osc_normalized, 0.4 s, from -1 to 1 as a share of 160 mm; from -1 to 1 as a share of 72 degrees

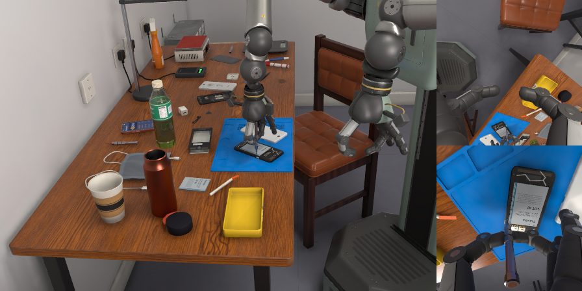R 515 -136 60, -1 0 -100, -80 -60 0, 5, tips 0 -13 129, 23 81 144, 0 10 130, -23 81 144. L 473 287 217, 18 1 -98, 98 -2 18, 26, tips 0 23 129, 23 -102 129, 0 -21 131, -23 -102 129. Base. Camera 1066 996 770, -30 -81 -49, -92 39 -8

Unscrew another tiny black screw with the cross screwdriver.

[0.008, -0.016, 0.000, 0.006, -0.001, 0.678, 1.00, 0.000, 0.000, 0.000, 0.000, 0.000, 0.000, 0.000, 0.000, 0.000, 0.000, 0.000, 0.000, 0.000, 0.000, 0.000, 0.000, 0.000, 0.000, 0.58, 0.000, 0.000, 0.000, 0.000, 0.000, 0.000, 0.000, 0.000, 0.000, 0.000, 0.000, 0.000, 0.000, 0.000, 0.000]
